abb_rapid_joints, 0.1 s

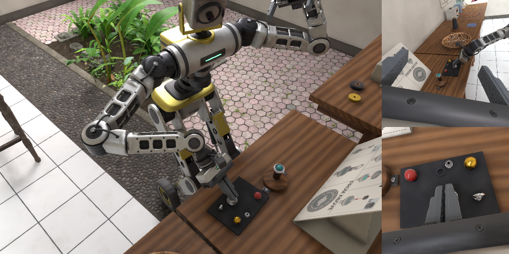R joints 58 68 -66 124 -137 58 51, 495 -241 42, 70 15 -69, 21 -98 0, 3. L joints 74 46 8 131 -72 89 3, 278 158 428, 48 -85 -19, -83 -38 -41, 110. Torso joints 313. Base. Camera 815 -620 835, -57 41 -71, 61 80 -2
T_ROB_R: MoveAbsJ [57.7,68.4,-66.2,124.4,-137.2,58.1,51.0], vmax, fine, tool0;
T_ROB_R: g_MoveTo 2.8;
T_ROB_L: MoveAbsJ [74.1,45.6,8.0,130.9,-71.9,88.9,2.6], vmax, fine, tool0;
T_ROB_L: g_MoveTo 110.0;
Set_torso [313.1];
Set_base [0.0,0.0,0.0];

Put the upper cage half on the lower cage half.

T_ROB_R: g_MoveTo 0.4;
Set_base [-0.1,0.0,0.0];
